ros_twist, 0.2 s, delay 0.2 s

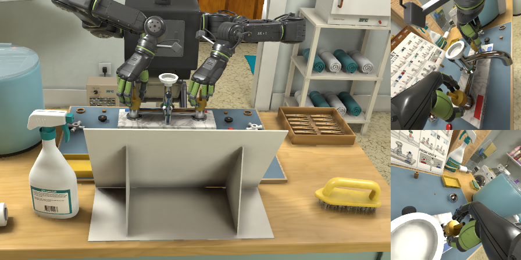R 492 -95 98, 0 0 -100, 71 -70 0, 39, tips 15 20 124, 23 74 126, 7 74 125, -10 40 66, -21 39 60. L 492 108 98, 1 0 -100, -71 70 -1, 40, tips 15 -19 124, 24 -74 126, 6 -74 125, -10 -40 66, -21 -39 59. Base. Camera 1774 -72 744, -86 11 -50, 9 99 7

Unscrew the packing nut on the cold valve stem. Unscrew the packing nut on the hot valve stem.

right_twist: {linear: {x: 0.000, y: 0.000, z: 0.000}, angular: {x: 0.04, y: -0.01, z: -0.31}}
right_gripper: {position: 0.020}
right_thumb: {thumb_x: 0.001, thumb_y: 0.028, thumb_z: 0.000}
right_index: {index_x: -0.002, index_y: -0.034, index_z: 0.000}
right_middle: {middle_x: 0.000, middle_y: -0.025, middle_z: 0.000}
right_ring: {ring_x: 0.000, ring_y: 0.000, ring_z: 0.000}
right_little: {little_x: 0.000, little_y: 0.000, little_z: 0.000}
left_twist: {linear: {x: 0.002, y: -0.001, z: -0.001}, angular: {x: -0.01, y: 0.01, z: -0.31}}
left_gripper: {position: 0.020}
left_thumb: {thumb_x: 0.001, thumb_y: -0.024, thumb_z: 0.000}
left_index: {index_x: -0.004, index_y: 0.031, index_z: 0.000}
left_middle: {middle_x: 0.000, middle_y: 0.045, middle_z: 0.005}
left_ring: {ring_x: 0.000, ring_y: 0.000, ring_z: 0.000}
left_little: {little_x: 0.000, little_y: 0.000, little_z: 0.000}
cmd_vel: {linear: {x: 0.000, y: 0.000}, angular: {z: 0.00}}
